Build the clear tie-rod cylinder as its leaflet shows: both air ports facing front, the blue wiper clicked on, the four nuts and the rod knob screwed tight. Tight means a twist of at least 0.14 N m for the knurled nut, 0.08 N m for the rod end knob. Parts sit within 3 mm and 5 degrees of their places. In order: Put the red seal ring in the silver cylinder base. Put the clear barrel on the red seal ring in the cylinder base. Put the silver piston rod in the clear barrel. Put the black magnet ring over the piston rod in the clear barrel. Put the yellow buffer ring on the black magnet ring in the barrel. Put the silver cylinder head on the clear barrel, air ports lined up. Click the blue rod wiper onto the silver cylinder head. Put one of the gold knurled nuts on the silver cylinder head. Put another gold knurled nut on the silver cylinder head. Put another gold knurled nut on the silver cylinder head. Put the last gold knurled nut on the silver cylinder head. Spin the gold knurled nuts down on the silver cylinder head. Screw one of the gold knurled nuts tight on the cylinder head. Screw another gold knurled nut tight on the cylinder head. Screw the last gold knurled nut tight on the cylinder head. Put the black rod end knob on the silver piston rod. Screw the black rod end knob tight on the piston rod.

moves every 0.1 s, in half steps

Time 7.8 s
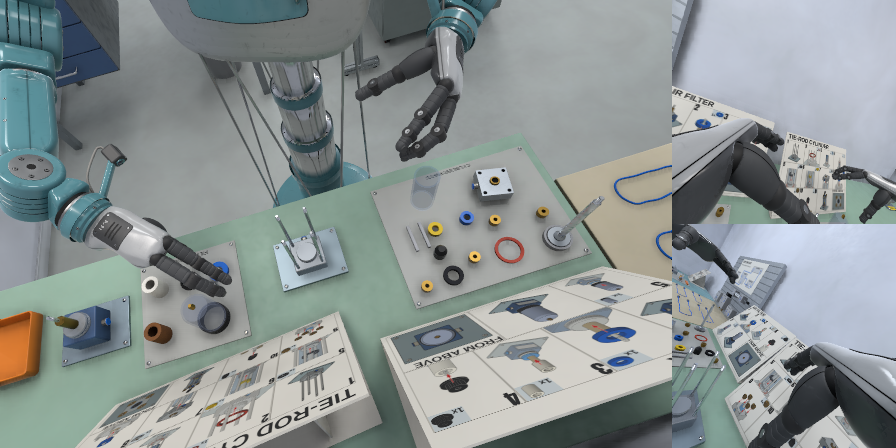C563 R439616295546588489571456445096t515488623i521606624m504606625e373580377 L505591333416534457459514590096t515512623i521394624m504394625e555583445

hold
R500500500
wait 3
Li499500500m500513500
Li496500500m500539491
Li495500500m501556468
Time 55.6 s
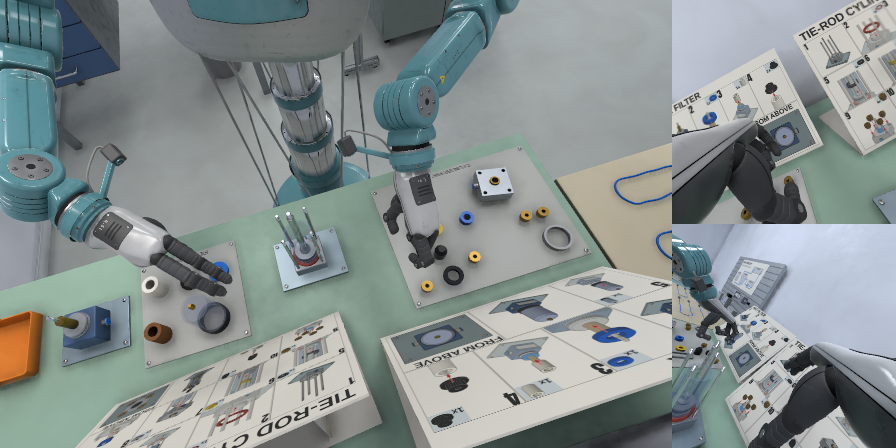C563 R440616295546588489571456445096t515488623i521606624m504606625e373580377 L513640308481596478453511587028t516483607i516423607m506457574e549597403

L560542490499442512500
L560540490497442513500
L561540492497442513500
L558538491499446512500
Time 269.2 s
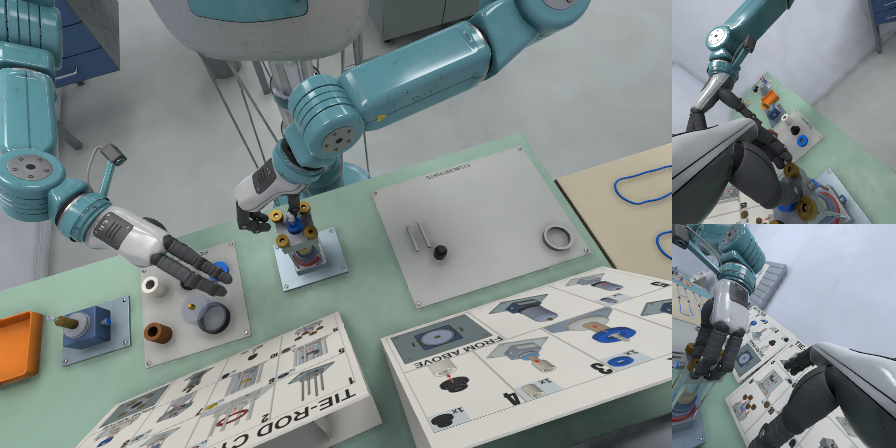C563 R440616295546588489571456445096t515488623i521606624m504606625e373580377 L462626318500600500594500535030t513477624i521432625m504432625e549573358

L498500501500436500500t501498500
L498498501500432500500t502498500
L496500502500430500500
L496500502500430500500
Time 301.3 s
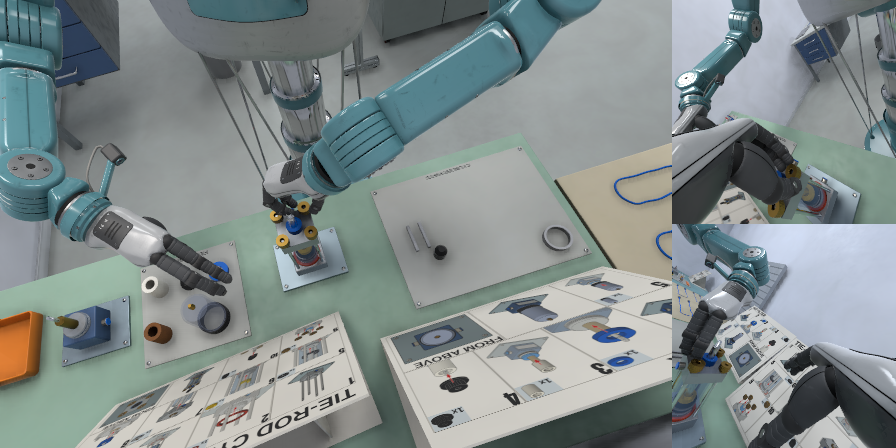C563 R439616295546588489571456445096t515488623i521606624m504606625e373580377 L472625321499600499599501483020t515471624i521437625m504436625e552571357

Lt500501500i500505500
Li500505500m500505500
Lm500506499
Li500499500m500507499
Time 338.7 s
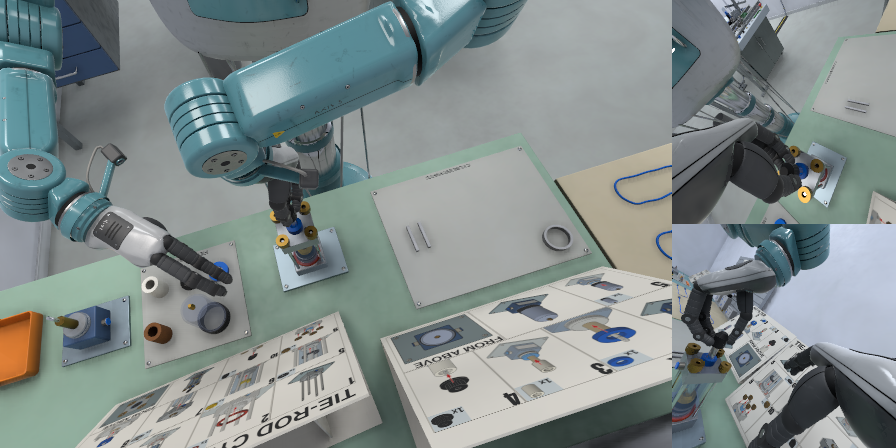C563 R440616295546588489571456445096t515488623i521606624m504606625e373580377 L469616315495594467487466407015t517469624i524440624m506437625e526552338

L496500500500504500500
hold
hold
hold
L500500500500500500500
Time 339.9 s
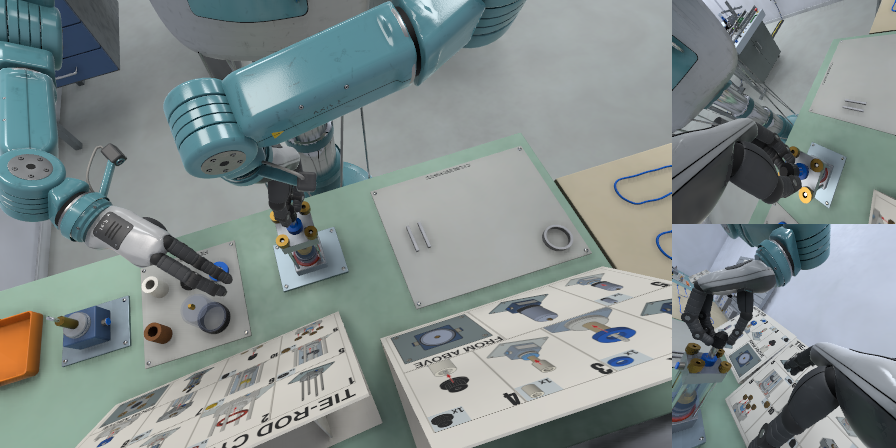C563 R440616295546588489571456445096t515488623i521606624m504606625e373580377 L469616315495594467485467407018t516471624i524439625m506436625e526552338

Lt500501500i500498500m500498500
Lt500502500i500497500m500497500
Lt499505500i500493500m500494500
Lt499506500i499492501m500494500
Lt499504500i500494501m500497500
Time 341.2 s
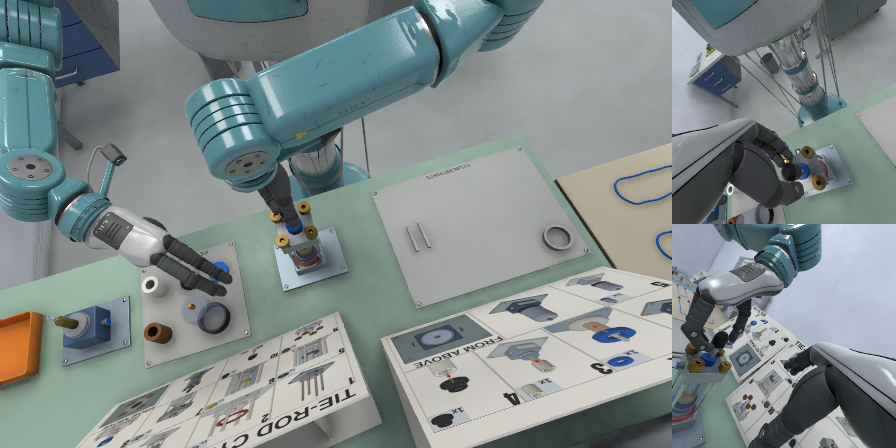C563 R440616295546588489571456445096t515488623i521606624m504606625e373580377 L468616315523594474561465428032t515477624i524430626m506430625e530555340

L496500496500390500500
L497500495500390500500
L497500495500390500500
L499500494500390500500
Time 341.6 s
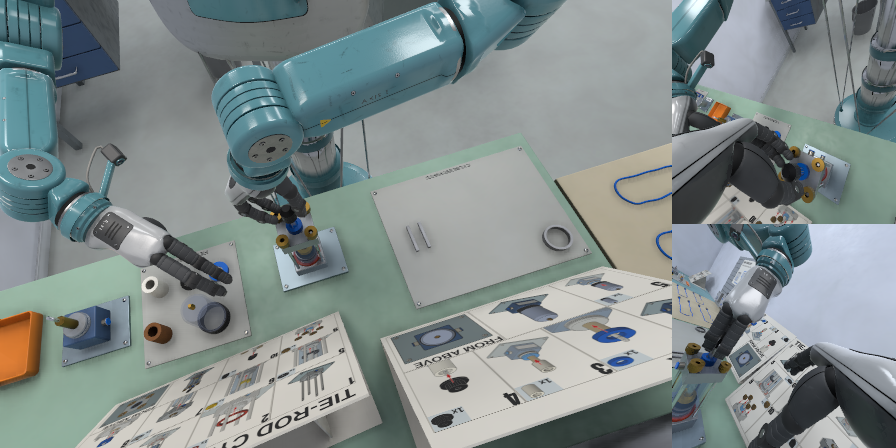C563 R440616295546588489571456445096t515488623i521606624m504606625e373580377 L468616315535594498593465493032t515477624i524430626m506430625e536558342

L499500494498390501500
L501500493498388501500
L502500495501388502500e513510509
L505500493500390500500
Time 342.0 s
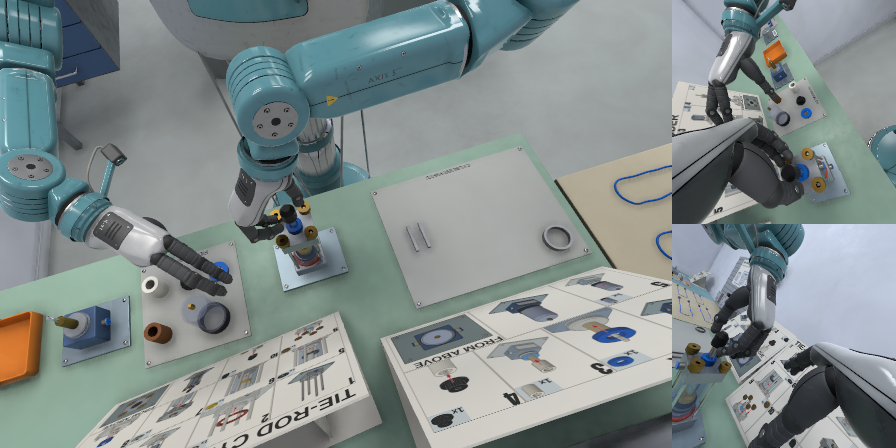C563 R440616295546588489571456445096t515488623i521606624m504606625e373580377 L468616314526594523570465562032t515477624i524430626m506430625e540560344

L506500495500390500500
L504500496500390500500
L505500497500388500500
L506500499497388499500
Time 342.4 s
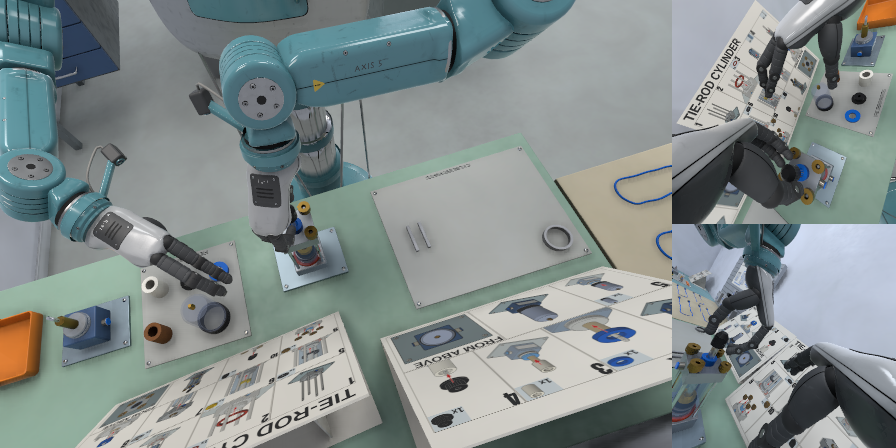C563 R440616295546588489571456445096t515488623i521606624m504606625e373580377 L468616314502594535505465594032t515477624i524430626m506430625e538564346

L507500501499390498500e471522505
L505500502500396500500
L505500502500414500500
L504500504499438498500
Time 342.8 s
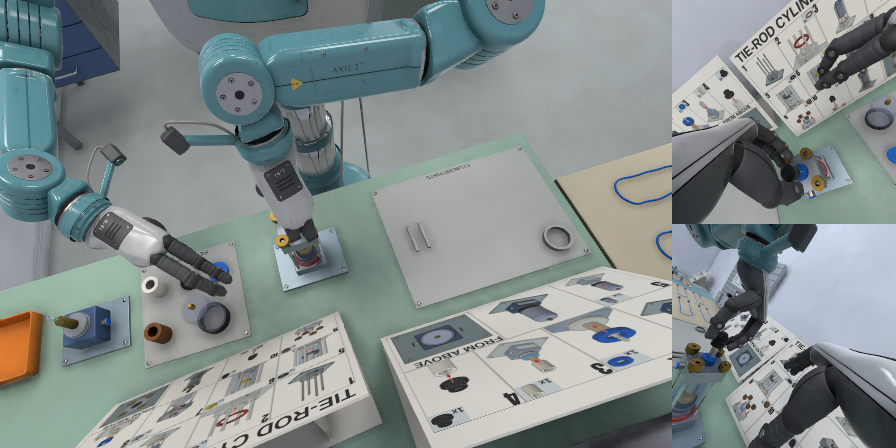C563 R440616295546588489571456445096t515488623i521606624m504606625e373580377 L469616314480594528445465576032t515477624i524430626m506430625e532569348

L501500502499468498500
hold
L500500500500498500500
hold
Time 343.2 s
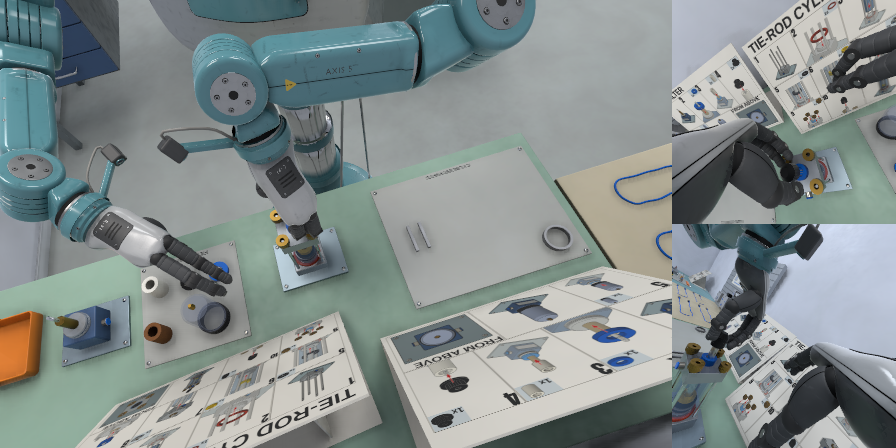C563 R440616295546588489571456445096t515488623i521606624m504606625e373580377 L469616314478594526438466570032t515477624i524430626m506430625e531571348

hold
Lt500499500i500502500m501501500
Lt500495500i500505500m501505500
Li500505500
Lt500496500i500506500m500505500
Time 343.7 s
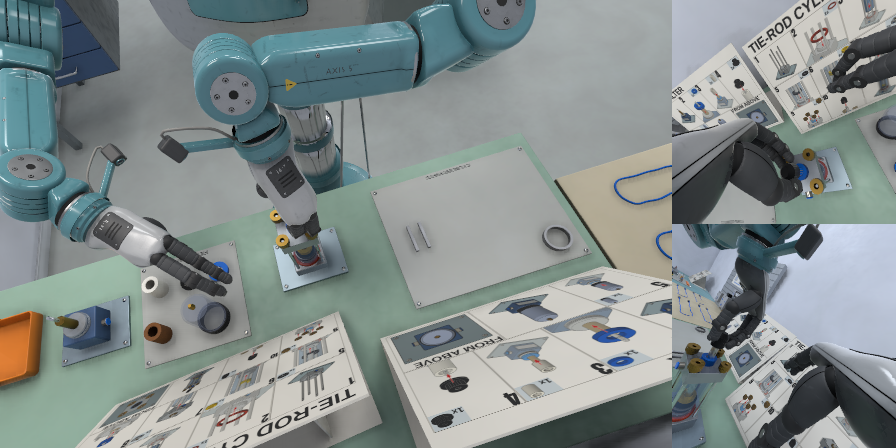C563 R440616295546588489571456445096t515488623i521606624m504606625e373580377 L469616314478594526438466570023t515473624i524435626m507434625e531571348

Lt500496500i500506500m500505500
Lt500496500i500506500m500505500
Lt500499500i500502500m500501500
Lt501489497i499505498m499504498
Lt502479493i498509496m499509496
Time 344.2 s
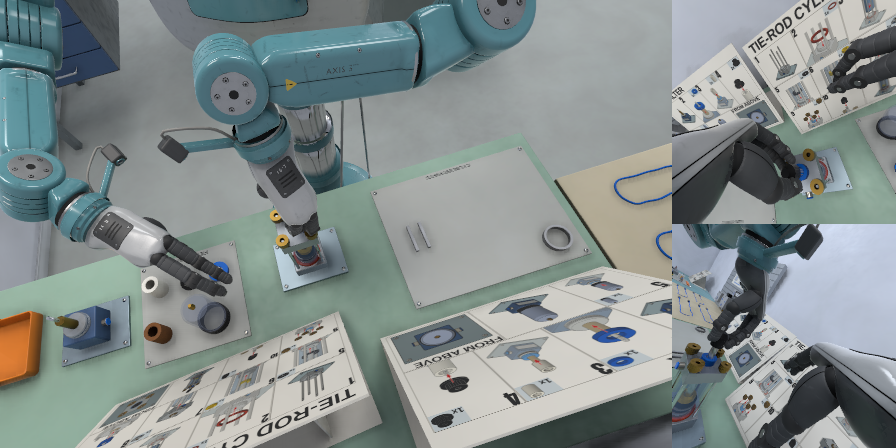C563 R440616295546588489571456445096t515488623i521606624m504606625e373580377 L469616314478594526438466571019t515472625i524439626m507436626e531571348

Lt502474490i498512495m499512494
hold
Lt502475491i498512496m500514494
hold
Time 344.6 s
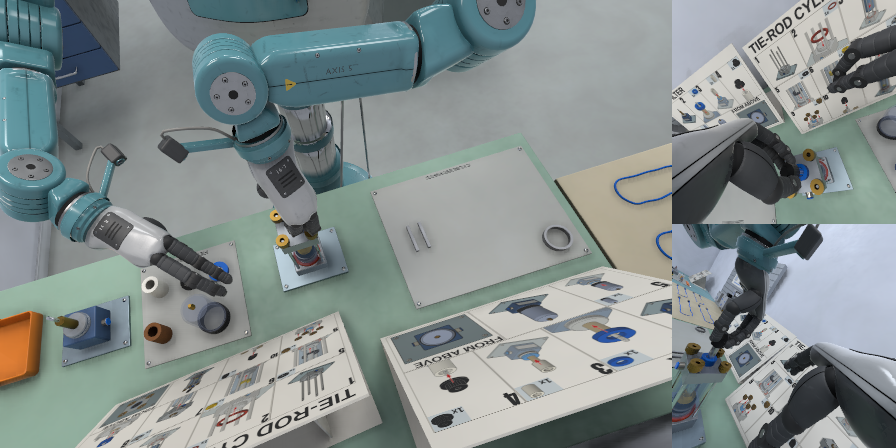C563 R440616295546588489571456445096t515488623i521606624m504606625e373580377 L469616314478594525438466571016t516469624i524440625m506436625e531571348

hold
hold
L497502499501524502500
L496504497501552502500
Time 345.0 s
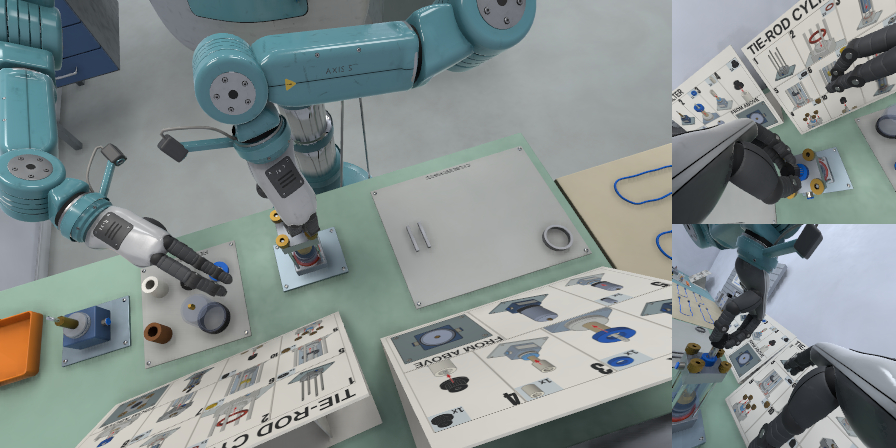C563 R440616295546588489571456445096t515488623i521606624m504606625e373580377 L469616314480594527442466574016t516470624i525441625m507436625e531570348

L494504496503580501500e529476490
L492504497503600501500
L491502500501610502500
L491502500501610502500
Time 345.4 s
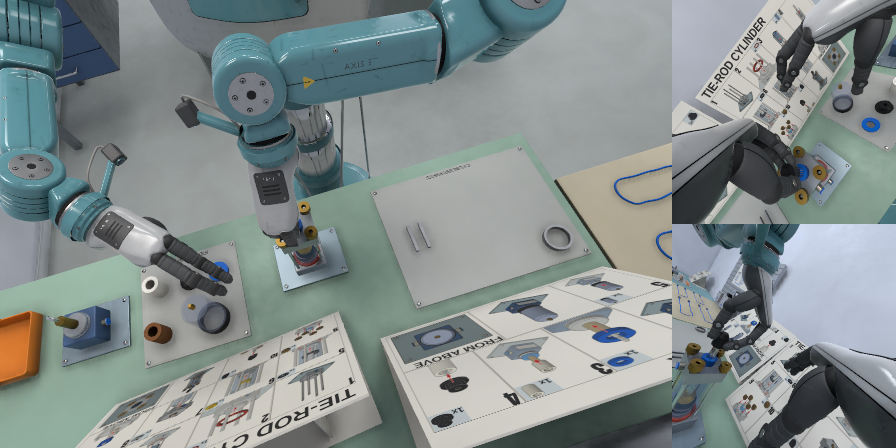C563 R440616295546588489571456445096t515488623i521606624m504606625e373580377 L468616314501594534499466594016t516470624i524441625m507436625e537565346

L492502502503610501500
L493502504503610501500e516474492
L495502503503610501500e509474491
L496502504503610501500
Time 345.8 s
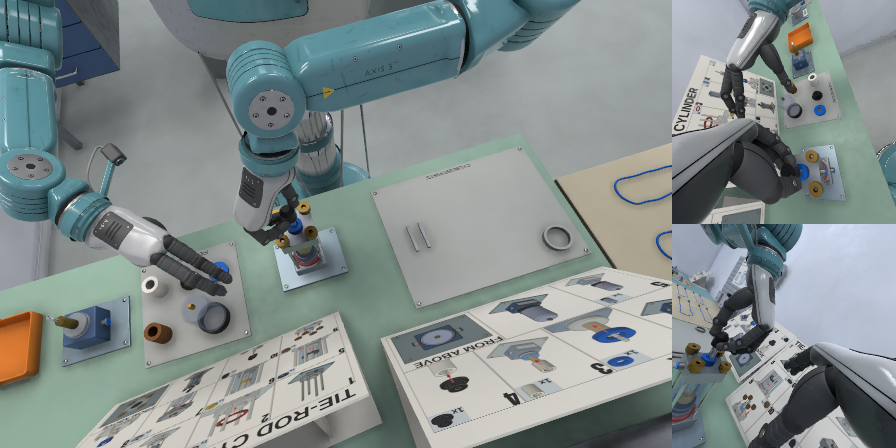C563 R440616295546588489571456445096t515488623i521606624m504606625e373580377 L468616314525594524567466566016t516470624i524441625m507437625e540560345

L496502504503610501500
L496502506503612501500
L498502505502612499500i497509497
L498502505500610500500
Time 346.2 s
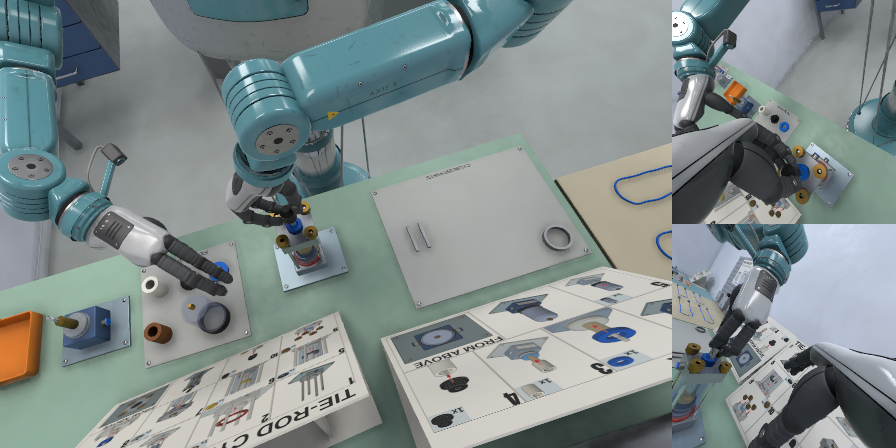C563 R440616295546588489571456445096t515488623i521606624m504606625e373580377 L468616315534594499594466498016t516470624i524441625m507437625e538558343

L501502506500610500500
L503502505501612497500
L502502504501612497500
L504502503501610497500e466484486
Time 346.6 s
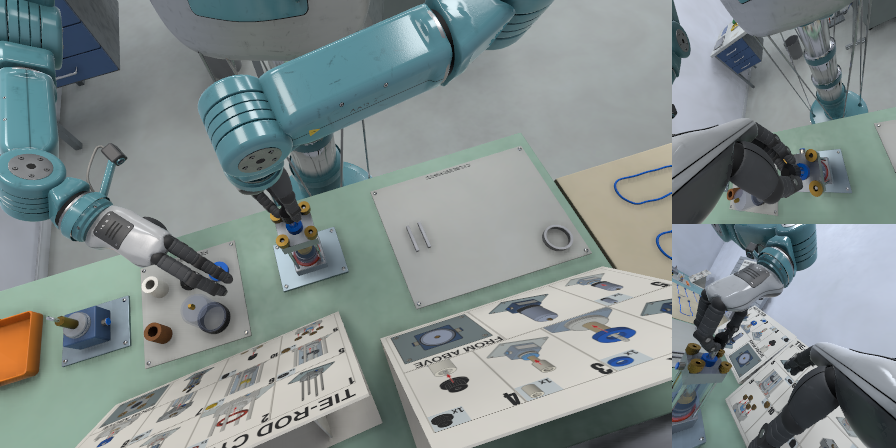C563 R440616295546588489571456445096t515488623i521606624m504606625e373580377 L468616315523594475565466432017t517470624i524441625m506437625e532556340

L505502502499610498500t499474490
L504502500499608498500
L504502498499592498500
L503502496499570498500
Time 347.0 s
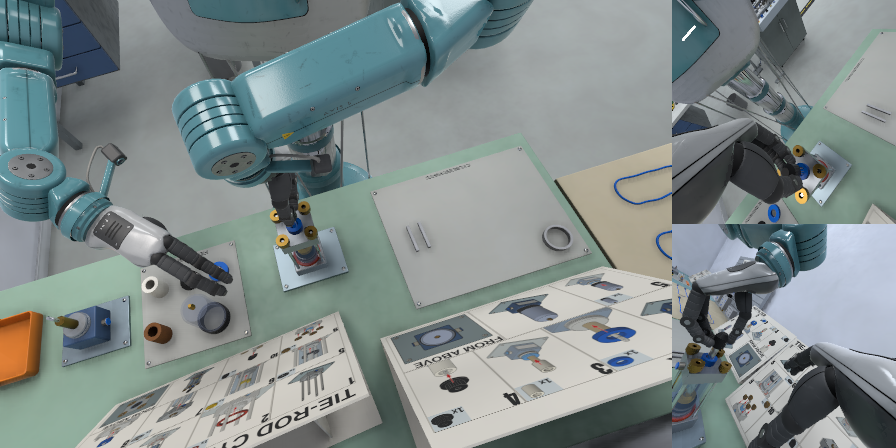C563 R440616295546588489571456445096t515488623i521606624m504606625e373580377 L468616315500594466503466406016t517470624i524440625m506437625e527553338

L501502497499540498500
Lt498475490i498511496
hold
hold
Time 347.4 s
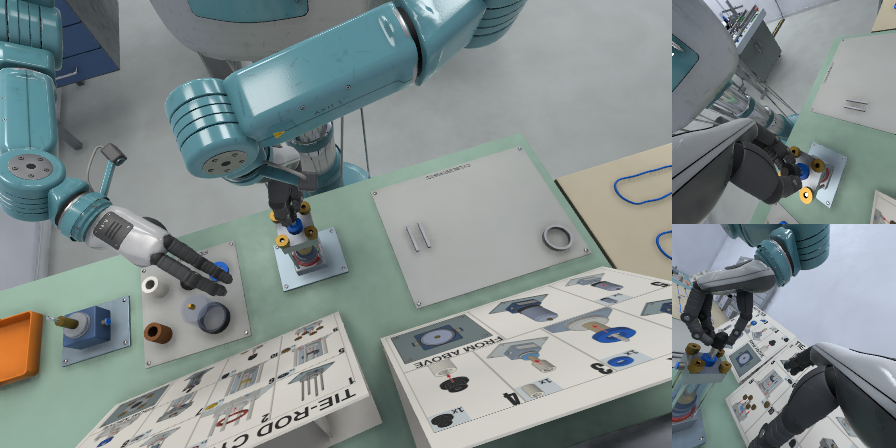C563 R440616295546588489571456445096t515488623i521606624m504606625e373580377 L468616315494594468486467407016t516470624i524440625m506437625e526553338

L500500500500500500500
hold
hold
hold
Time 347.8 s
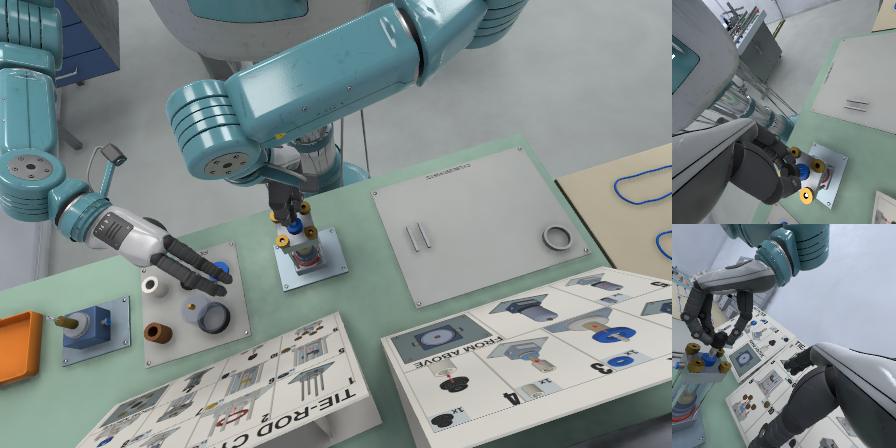C563 R440616295546588489571456445096t515488623i521606624m504606625e373580377 L469616315494595468486468406016t516470624i524441625m506437625e526553338

L500500500500500500500
hold
hold
hold
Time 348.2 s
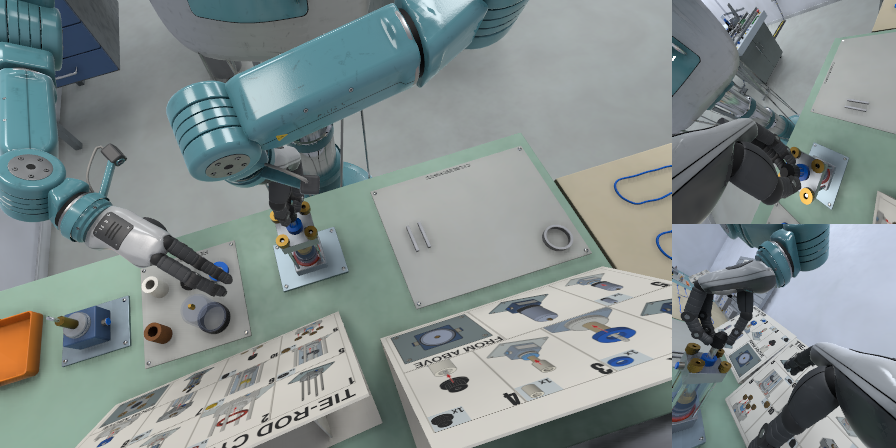C563 R440616295546588489571456445096t515488623i521606624m504606625e373580377 L469616315493595469486468406016t515470624i524441625m506437625e526553338

Lt500482495i499507498m499510496
Lt500495499i500502500m500503499
Lt500501500i500499500m500499500
Lt500501500i500498500m500498500
Lt500502500i499498500m500497500
Lt500502500i499498500m500497500
Lt500506500i500492500m500494500
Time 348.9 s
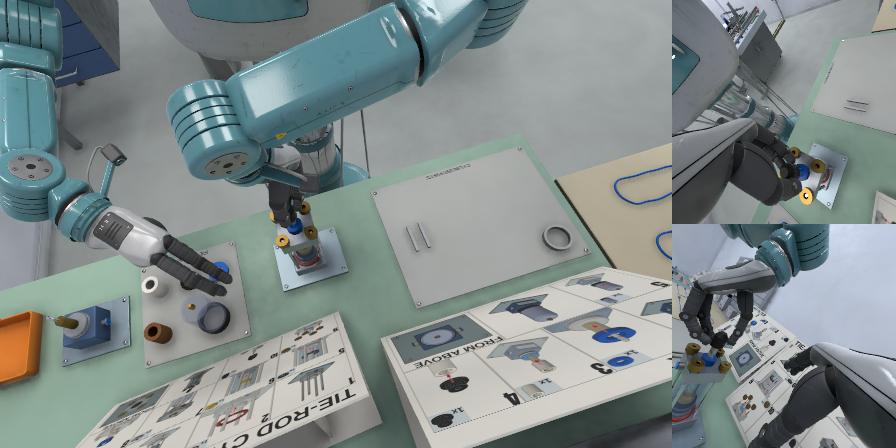C563 R440616295546588489571456445096t515488623i521606624m504606625e373580377 L469616315494595469486468406022t515473624i524438626m506434625e526553338

Lt500505500i500490500m500496500
Lt500503500i500492500
L500500500t501500500i500498500
L500500500497494499500t500499500
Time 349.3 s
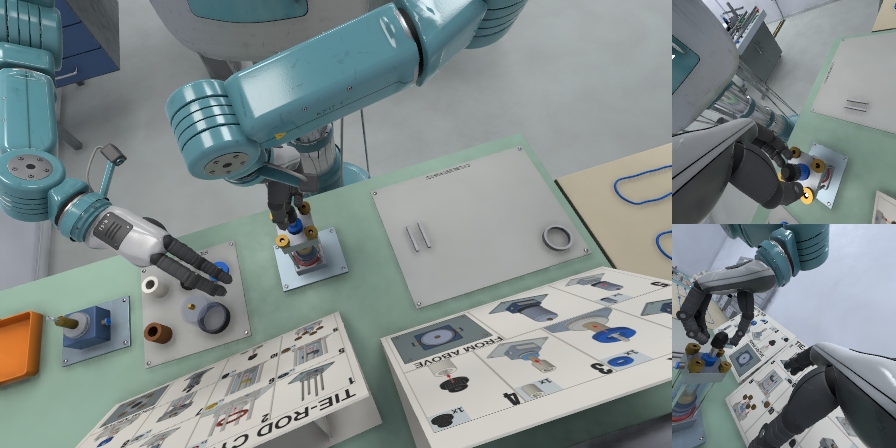C563 R440616295546588489571456445096t515488623i521606624m504606625e373580377 L468616315494595468486468406033t515477624i524429625m506430625e526553338

L496502500496472497500
L493502499496448497500
L492502497499420498500
L495500498500400500500
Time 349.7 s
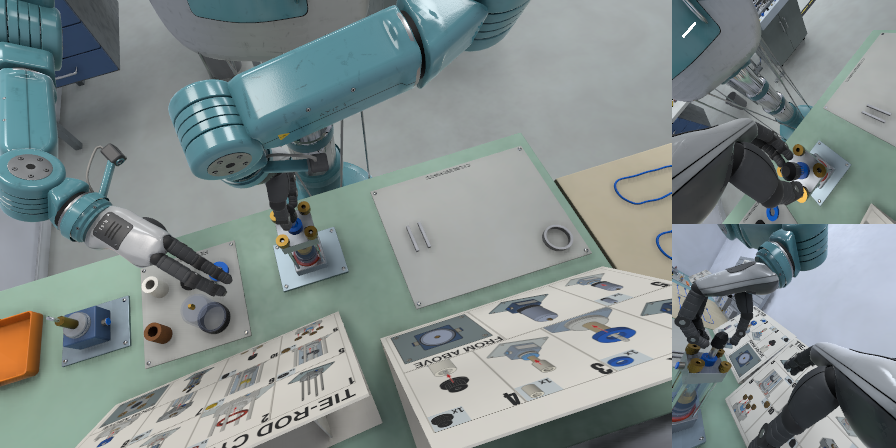C563 R440616295546588489571456445096t515488623i521606624m504606625e373580377 L468617315507594467518466408031t515476624i524430625m506430625e527554339

L495500498500392500500e529508508
L494498496500390500500
L495498494500390500500
L496500496500390500500
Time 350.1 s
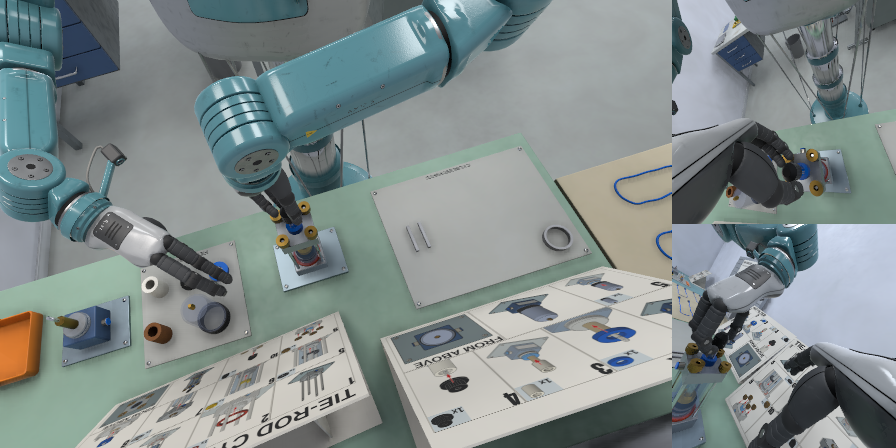C563 R440616295546588489571456445096t515488623i521606624m504606625e373580377 L468616315529594481578465448031t515476624i524430625m506430625e533556341

L499502494500390500500
L501500493498388501500
L499500494498388501500
L502500495500390500500
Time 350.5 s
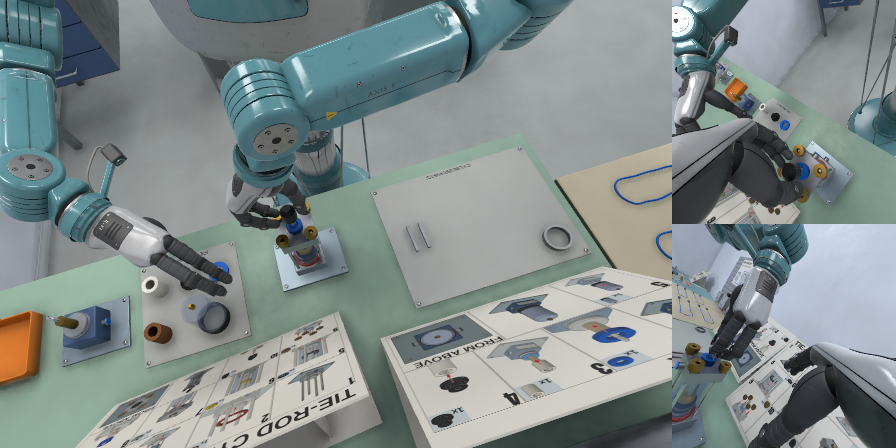C563 R440616295546588489571456445096t515488623i521606624m504606625e373580377 L468616314534594507592465520031t515476624i524430625m506430625e539559343

L502500495501390502500e513510509
L504498496500390500500
L505500497500390500500
L505500497500388500500
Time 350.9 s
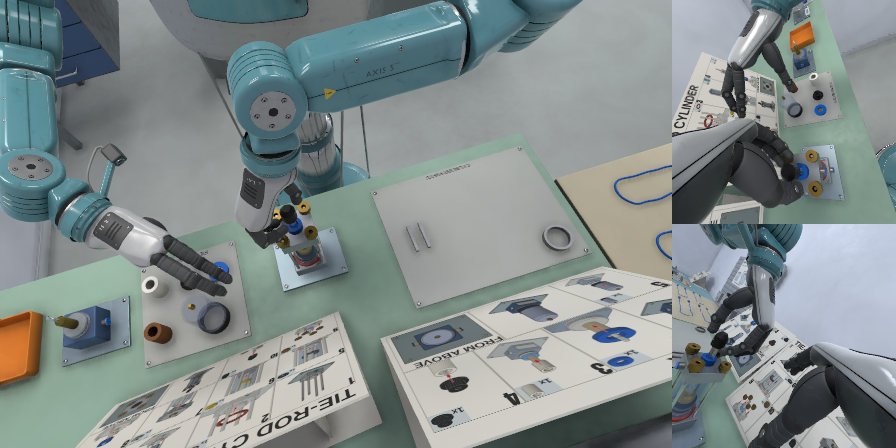C563 R440616295546588489571456445096t515488623i521606624m504606625e373580377 L468616314519594529551465579031t515476624i524430625m506430625e540562345

L505500497500388500500
L505500497499390498500
L506500499499390498500e471522505
L507500501499394498500
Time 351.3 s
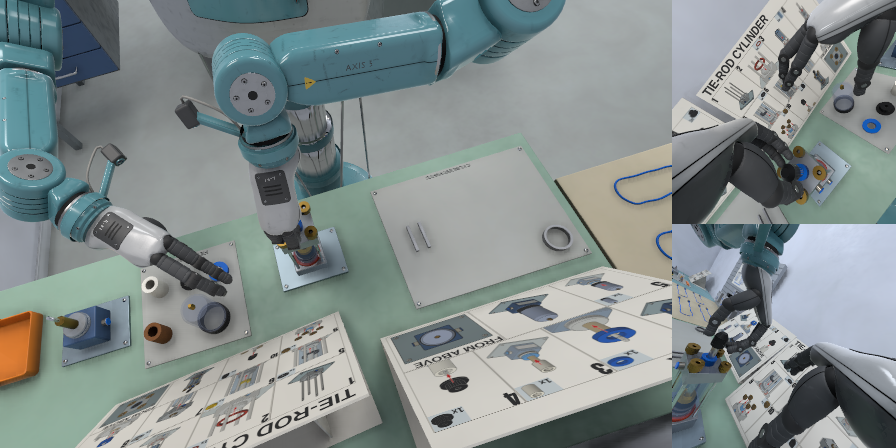C563 R440616295546588489571456445096t515488623i521606624m504606625e373580377 L469616314493594534479465591031t515476624i524430625m506430625e536567347

L505500502500412500500
L502500504500434500500
L501500502499464498500
hold
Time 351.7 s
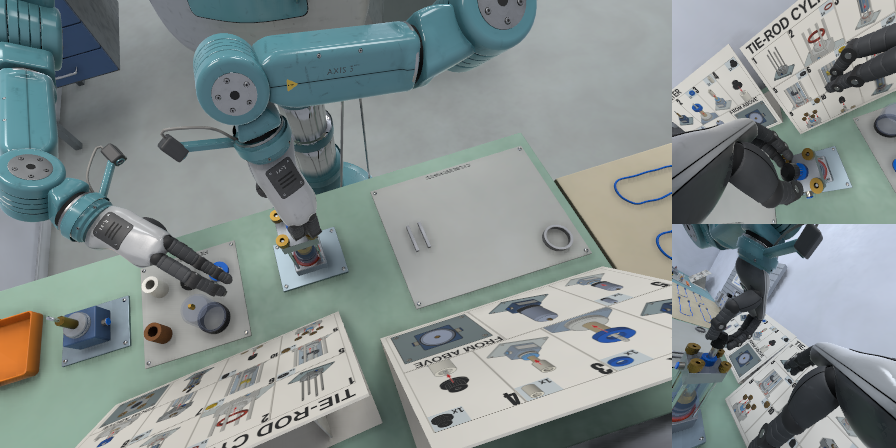C563 R440616295546588489571456445096t515488623i521606624m504606625e373580377 L469616314478594526438466571031t515476624i524430625m506430625e531571348

hold
hold
Lt500497500i500504500m500504500
Lt500495500i500505500m500505500
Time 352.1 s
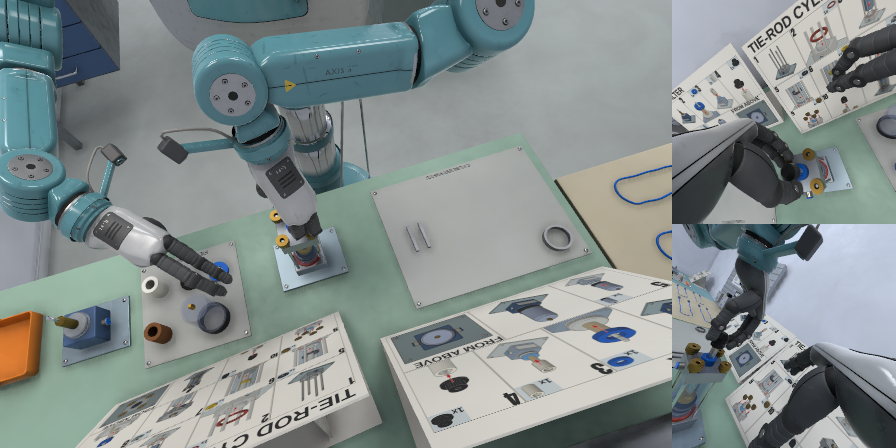C563 R440616295546588489571456445096t515488623i521606624m504606625e373580377 L469616314478594526438466571028t515475624i524432625m506432626e530571348

Li500505500m500505500
Lt500496500i500505500m500505500
Lt500496500i500505500m500505500
Lt500501500i500506500m500506500
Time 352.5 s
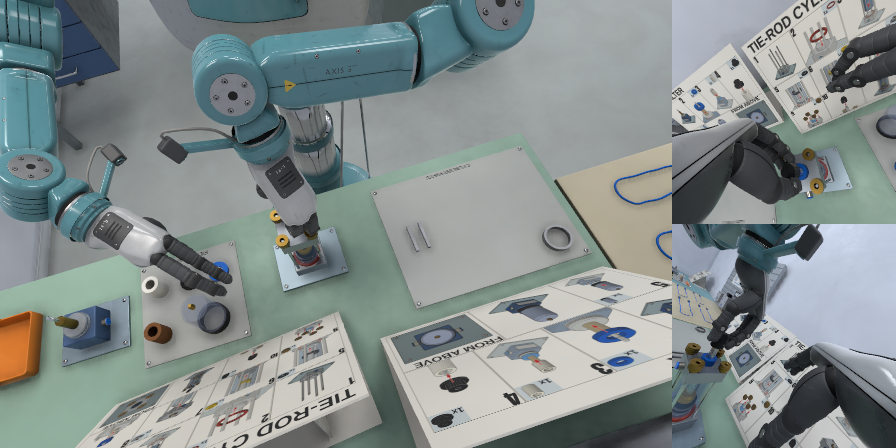C563 R440616295546588489571456445096t515488623i521606624m504606625e373580377 L469616314478594526438466571020t515472625i524437626m506437626e530571348

Lt500495499i499503499m500503499
L500500500t501484495i498506497m500506496
Lt503475492i498509497m500509495
Lt502477492i499509497
Li499510497m499512495
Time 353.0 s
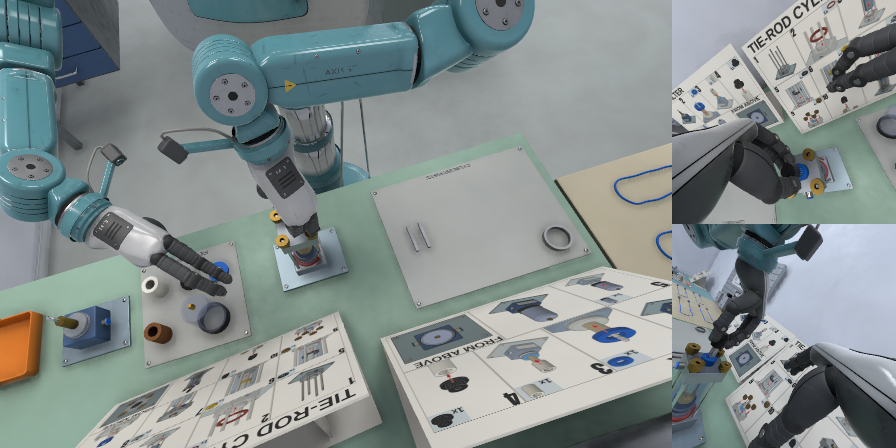C563 R440616295546588489571456445096t515488623i521606624m504606625e373580377 L469616314478594526438466571017t515470624i524438625m507436626e530571348

Lt502478492i498511496
Lm499513494
Lt503477492m500514494
L498500501501514502500
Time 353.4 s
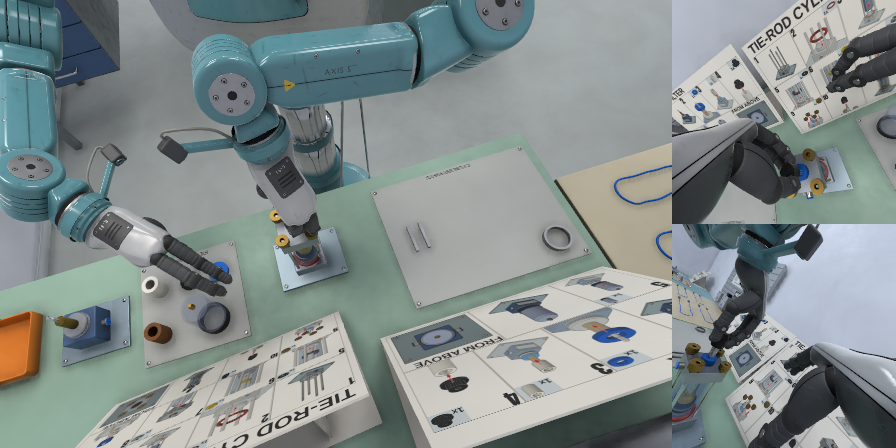C563 R440616295546588489571456445096t515488623i521606624m504606625e373580377 L469616314479594526438467571016t515469624i524439625m506436625e530571348

L497502499501538502500t503476491
L495504498501568502500i498511496e527478491
L494504496501592502500
L492502497503606501500
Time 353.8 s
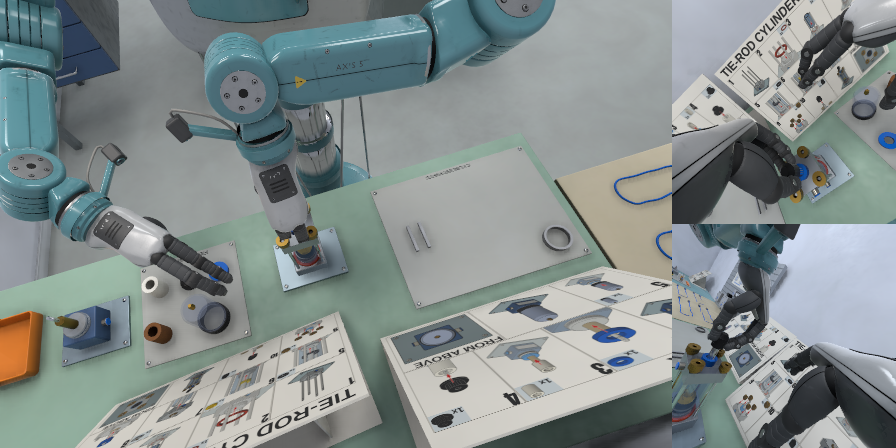C563 R440616295546588489571456445096t515488623i521606624m504606625e373580377 L469616314491594533474466590016t516470624i524440625m506437625e535567347

L491502500503610501500
L491502500501610502500
L492502502501610502500
L493502504503610501500e511474490
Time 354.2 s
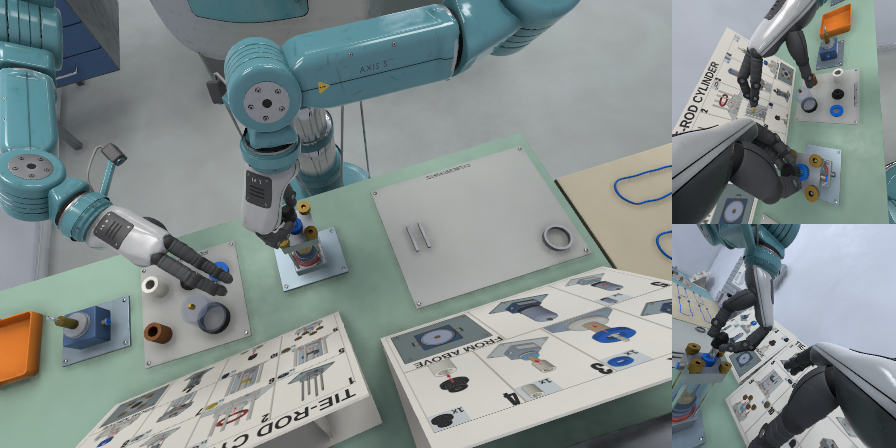C563 R440616295546588489571456445096t515488623i521606624m504606625e373580377 L468616314518594529546466582016t516470624i524440625m506437625e540563346

L493502504503610501500
L496502504503610501500
L496502506503610501500
L496502506502610499500t500474490i498509497
